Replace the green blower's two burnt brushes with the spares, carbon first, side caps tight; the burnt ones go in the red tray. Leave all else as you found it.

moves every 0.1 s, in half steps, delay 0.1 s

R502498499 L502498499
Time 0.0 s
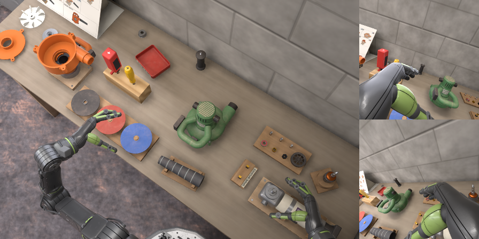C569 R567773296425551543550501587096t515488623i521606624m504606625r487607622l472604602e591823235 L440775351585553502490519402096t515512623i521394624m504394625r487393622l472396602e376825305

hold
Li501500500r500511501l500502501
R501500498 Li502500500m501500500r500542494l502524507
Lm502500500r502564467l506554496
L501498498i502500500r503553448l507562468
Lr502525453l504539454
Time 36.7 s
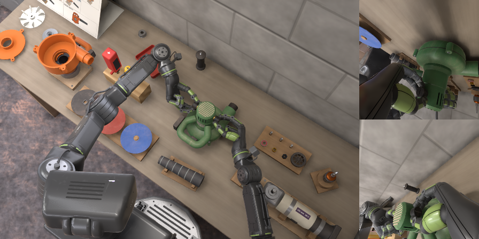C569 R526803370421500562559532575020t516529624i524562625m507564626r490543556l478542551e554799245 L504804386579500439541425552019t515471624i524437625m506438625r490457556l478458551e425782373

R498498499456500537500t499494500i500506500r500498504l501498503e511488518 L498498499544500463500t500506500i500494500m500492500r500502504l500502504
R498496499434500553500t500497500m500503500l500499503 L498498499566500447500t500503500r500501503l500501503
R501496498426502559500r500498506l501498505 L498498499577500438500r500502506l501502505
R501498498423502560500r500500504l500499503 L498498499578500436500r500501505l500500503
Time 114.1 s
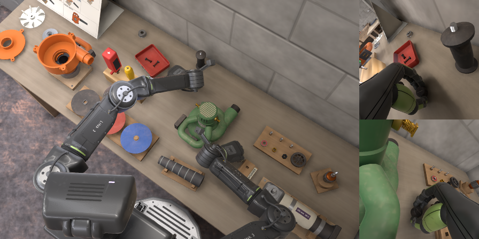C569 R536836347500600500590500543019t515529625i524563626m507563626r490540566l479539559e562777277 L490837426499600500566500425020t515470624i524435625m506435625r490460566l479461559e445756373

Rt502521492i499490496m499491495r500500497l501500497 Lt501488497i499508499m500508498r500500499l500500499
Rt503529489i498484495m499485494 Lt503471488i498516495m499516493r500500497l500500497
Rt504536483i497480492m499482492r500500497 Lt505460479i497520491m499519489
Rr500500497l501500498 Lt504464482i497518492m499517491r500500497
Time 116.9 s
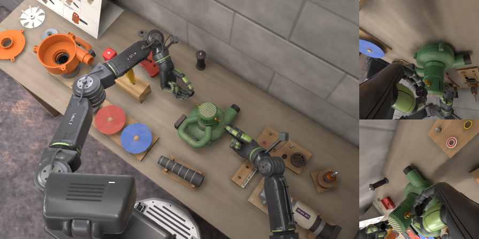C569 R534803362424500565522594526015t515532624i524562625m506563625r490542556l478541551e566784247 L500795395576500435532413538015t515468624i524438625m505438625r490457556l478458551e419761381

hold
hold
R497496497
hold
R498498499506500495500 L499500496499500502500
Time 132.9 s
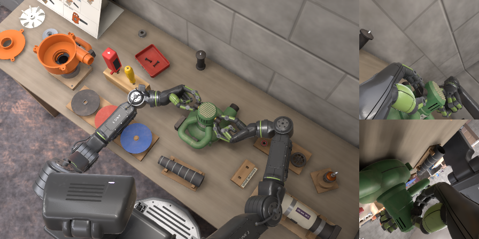C569 R526804369422499562443542429016t515531624i524562625m506561625r490543556l478542551e554781287 L505804386578500438438502422016t515469624i524438625m507438625r490457556l478458551e401815341

hold
Rt501512497i499495499m500495498 Lt499493498i499503499m500504498
R499498498501500498500t500503500i500499500m500499500 Lt500498500i500501500m500501500
R499498498504500495500t500498500i500502500m500502500 L499498498495500503500t500502500i500498500m500499500
R499498498509500492500t500497500i500504500m500504500 L499498498491500508500t500504500i500496500m500497500
R499498498519500487500t500495500i500506500m500507500r500499501l500500501 L499496498483500514500t500506500i500493500m500493500r500500501l500500501
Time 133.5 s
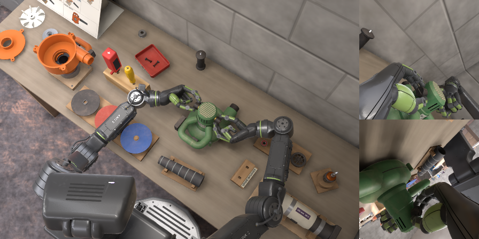C569 R526804369422500562445545430019t515529624i524563625m506563625r490543556l478542551e554781286 L505804386579500438438499421019t515471624i524437625m507436626r490457556l478458551e401815341

R499498498538500470500t500494499m500507500r500498503l500498504 L498496499464500531500i500493500m500493500r500500503l500502504
R499498498556500454500t500496500m500504500r500497505l500499503 L498496499445502544500i500496500m500495500r500503505l500501503e468460557
R499498498566500447500i500502500r500498506l501498505 L498498499434500553500m500499500r500502506l501502505
R499498498572500440500r500500504l501500503e529506431 L501498498428500560500r500501503l501500503
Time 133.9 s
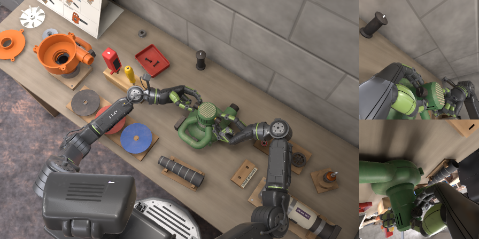C569 R526804369422500562460577450031t515524624i524569625m506570625r490541560l478540554e558782279 L505804386578500437442461428031t515476624i524430625m507429626r490459559l478460554e395810348

R499498498575500439500r500500502l500500503 L500498500425500561500r500500502l500500503
R499496496575500437500r500500502l500500502 L500498500423500562500r500500502l500500502
R501496498575500439500r500500502 L500498500423500562500
R501496498575500439500r500500502l500500502 L500498500425500563500r500500502l500500502
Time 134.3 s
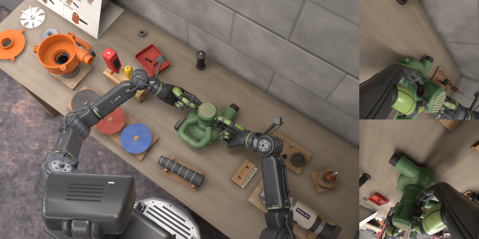C569 R526804369422500562502600502031t515523624i524570625m506570625r490540564l478540557e563785263 L505804386578500438473410466031t515476625i524430625m507430626r490460563l478460557e397798362

R498498499577500440500r500500502 L501498498425500563500r500500502
R498498499577500440500l501500501 L501498496425502563500r500500502l501500501e586454526
R499498498575500439500 L499498498425502563500
R499498498572500440500e483524466 L499498496428500560500r500500501
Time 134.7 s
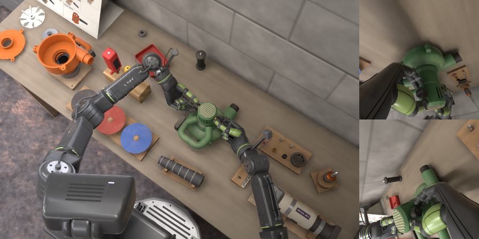C569 R526804369421500562542573554031t515523624i524570625m506570625r490540566l478540559e562790251 L505804386578500438518404522031t515476625i524430625m507430626r490460565l478460559e411788371

R499498498550500459500l500499500 L499498496450500541500l500501500
R499498498522502484500
hold
L494498498500500500500
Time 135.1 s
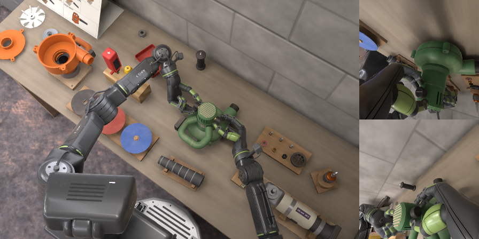C569 R526804369422500562557542571031t515523624i524570625m506570625r490540566l479539559e560794245 L505804386578500438539422548031t515476625i524430625m507430626r490460566l479461559e424781373

L496498499
hold
R498498499
hold
Rt500505500i500496500m500496500 L499498498501500498500t500495500i499508501m500506500
R498496499498498501500 L499498498503500497500i499509501
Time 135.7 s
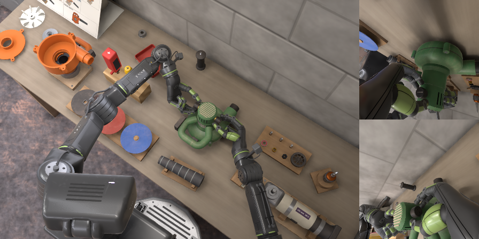C569 R526804369422500562556542571031t515523624i524570625m506570625r490540566l478539559e559794245 L505804386578500438539422549031t515476625i524430625m507430626r490460566l479461559e424781373

R498496499497498503500t500505500i500496500m501496500 L498498499503500497500t500495500i500505500m500506500
R500498500497500503500t500505500i500496500m501496500 L496498499503500497500t500495500i500503500m500504500
R499500498494500505500t500504500i500496500m500496500 L496498499506500495500t500495499i500504499m500503499
R499498498490500505500t500500499i500498500m500499500 L499498498509500492500t501485495i499509497m499507496r500500498l500499498
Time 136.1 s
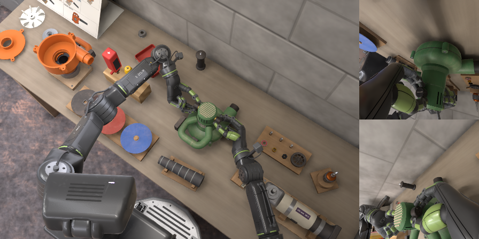C569 R526803369421500562555545570022t515528625i524565625m507565625r490540566l478539559e560793246 L505804386578500438537420547020t515472625i524437626m507436626r490460566l479461559e424781373

R498496499478500516500t500507498i499499499m500498499r500500499 L499498498522500482500t502477492i498512496m499510495r500500497l501500497
R498496501455500539500t501518494i499494498m500494497r500500497l501501498 L498498499547500462500t501481493i498509496m499508496l501499497
R500496500434502553500t503527490i498489496m499489495 L496498499566500447500t501481494i498510497m500508497r500500497l501499498
R500498500426502559500t505532486i498486495m499487494r500500497l501501497 L496498499572500440500r500500497l501500498
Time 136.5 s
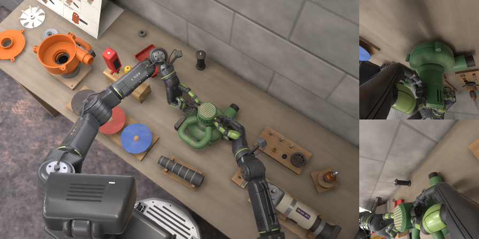C569 R526803369421499562546565560018t514530624i523563624m507563624r490540565l479539559e561792248 L505804386578500438524408530016t516470624i523439625m506439624r490460563l479461557e417785372

R500500500423500560500t505530487r500500497 L496498499575500439500t501480493i499511497l500500498e426550467
R502500499423500560500m499486494l500500498 L498498499575500437500t500481494r500500497l500500498
R502500499423500560500t505529488m499487494r500500497l500500498 L498498499575500437500t499483495i499510497m500507498l500500498
R501500498423500562500t505526490i498488496m500488495l500500498 L496496499575498437500t499484495i498509497m500506498r500499497l500499498
